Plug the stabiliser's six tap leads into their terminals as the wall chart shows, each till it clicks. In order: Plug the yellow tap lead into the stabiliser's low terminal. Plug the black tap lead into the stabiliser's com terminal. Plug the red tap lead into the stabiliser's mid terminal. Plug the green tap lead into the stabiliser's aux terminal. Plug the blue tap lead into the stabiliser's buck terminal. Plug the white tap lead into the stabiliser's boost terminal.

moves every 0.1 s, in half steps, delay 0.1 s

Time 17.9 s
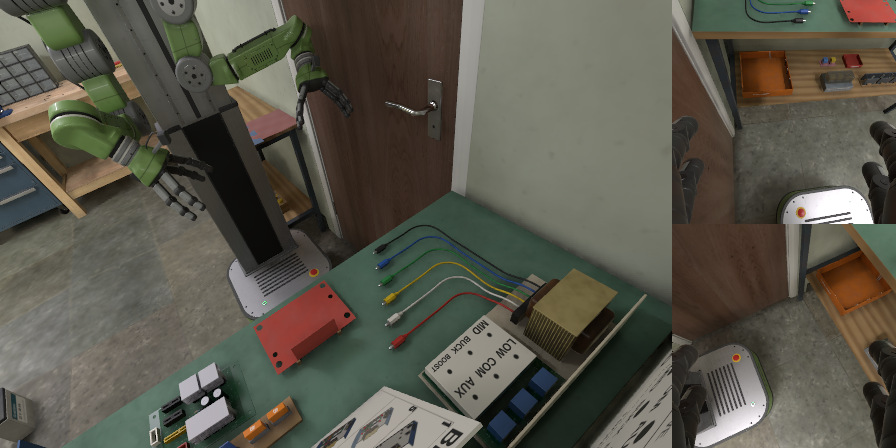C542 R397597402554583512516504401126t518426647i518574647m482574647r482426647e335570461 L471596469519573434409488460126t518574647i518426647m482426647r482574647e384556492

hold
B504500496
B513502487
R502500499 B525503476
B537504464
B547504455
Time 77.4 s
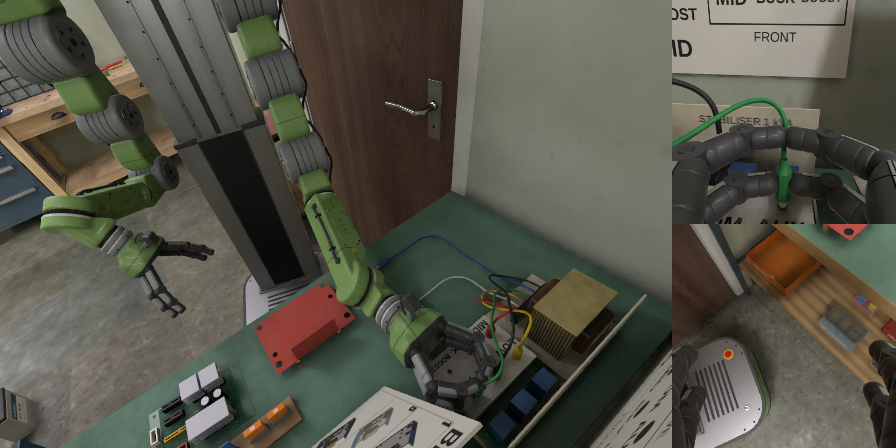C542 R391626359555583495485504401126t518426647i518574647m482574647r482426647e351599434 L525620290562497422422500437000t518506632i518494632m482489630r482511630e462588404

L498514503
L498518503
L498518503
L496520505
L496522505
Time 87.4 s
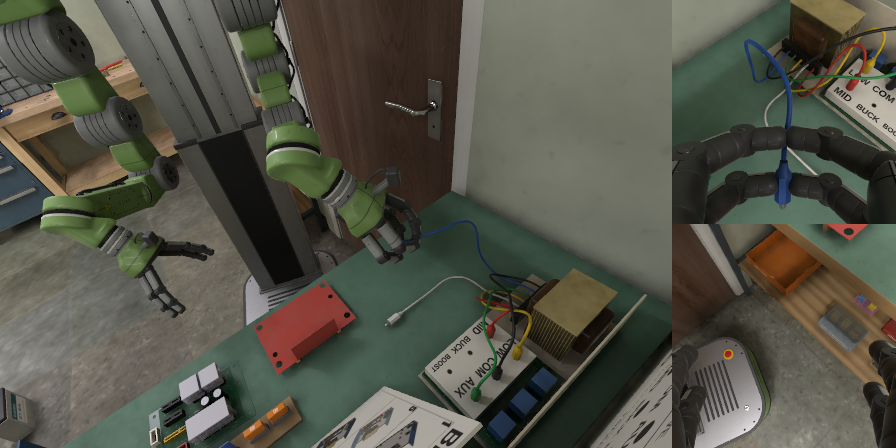C542 R391626359555583495485504401126t518426647i518574647m482574647r482426647e351599434 L512605344567573484475501403000t519507631i518495631m482489629r482511629e453578426

L525504436483534460500
L528510433480532457500
L529518432477532458500
L532526431474530458500
L533528432471528458500
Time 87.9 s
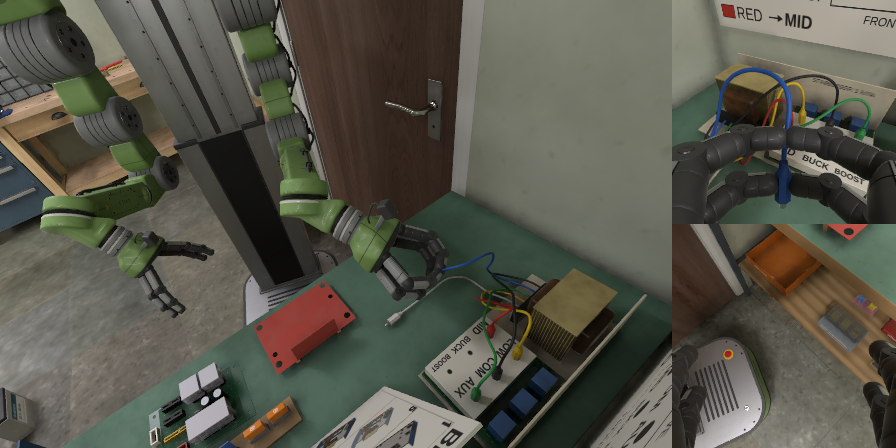C542 R391626359555583495485504401126t518426647i518574647m482574647r482426647e351599434 L519606327579543456450501413000t519507631i518495631m482489629r482511629e452586429

L530532440470526463500
L528534446471522466500
L523536452478518473500r500473480
L522534461488510486500
L517522478494504495500
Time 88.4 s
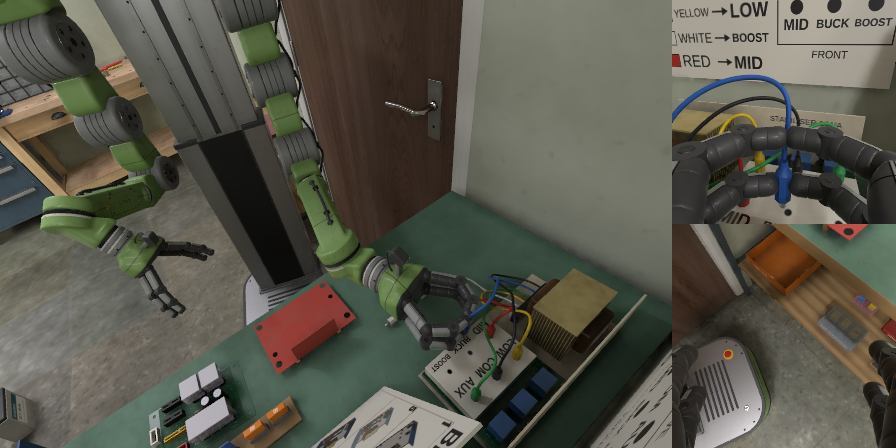C542 R391626359555583495485504401126t518426647i518574647m482574647r482426647e351599434 L527614308574502433433501426000t519507631i518495631m482489629r482511629e455593422

L509506492
L502500501
hold
hold
hold
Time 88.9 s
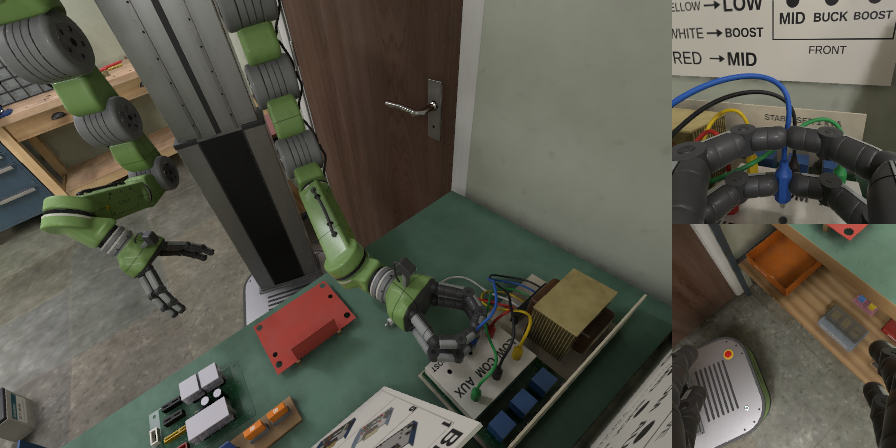C542 R391626359555583495485504401126t518426647i518574647m482574647r482426647e351599434 L528616306574500433433500426000t519507631i518495631m482489629r482511629e457593418

hold
L499506502
L499510502
L499512502
L499512502
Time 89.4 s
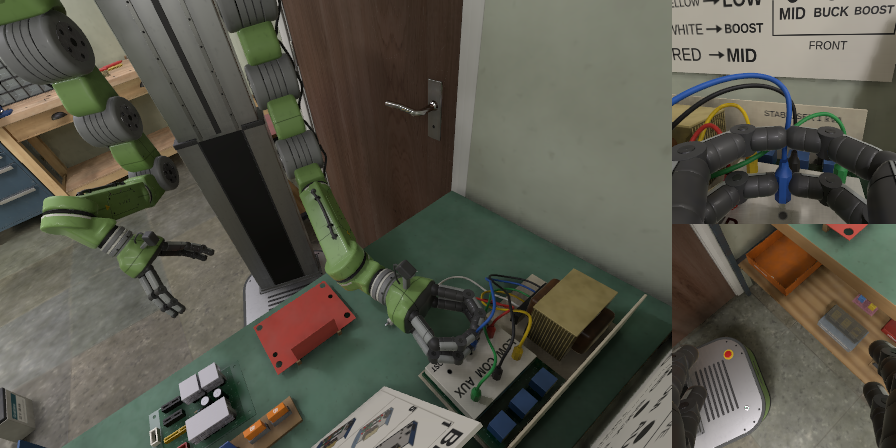C542 R391626359555583495485504401126t518426647i518574647m482574647r482426647e351599434 L528617306574500433433500426000t519507631i518495631m482489629r482511629e458593417

L500512500
L499512502
L500512503
L499514502
L499516502
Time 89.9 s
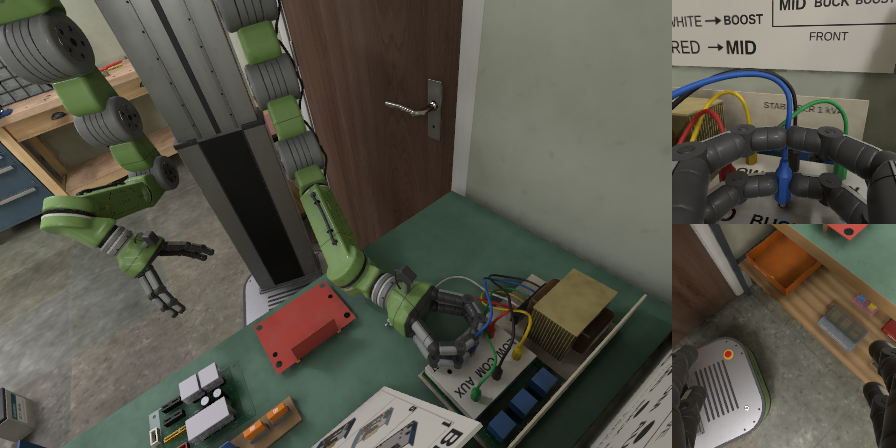C542 R391626359555583495485504401126t518426647i518574647m482574647r482426647e351599434 L528620305574500433433500426000t519507631i518495631m482489629r482511629e458593416

L499518504
L499520504
L499520504
L499518504
L499518504
